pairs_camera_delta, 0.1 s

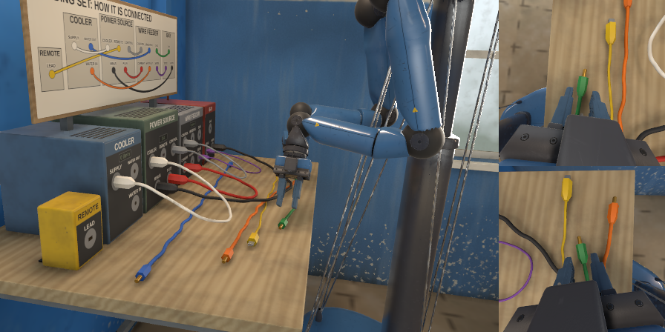R 165 -27 1546, -6 70 71, 100 3 5, 30. L 101 98 1071, -19 95 -23, -95 -12 29, 30. Base. Camera 427, 5 -96 -26

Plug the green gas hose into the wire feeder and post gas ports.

R: position x=-1 y=+16 z=+19 rotation rx=+0.1 ry=-1.4 rz=-0.4 | L: position x=-7 y=+22 z=-9 rotation rx=-0.1 ry=+0.5 rz=+0.1 | base forward=+0 left=+0 turn_left=+0.0
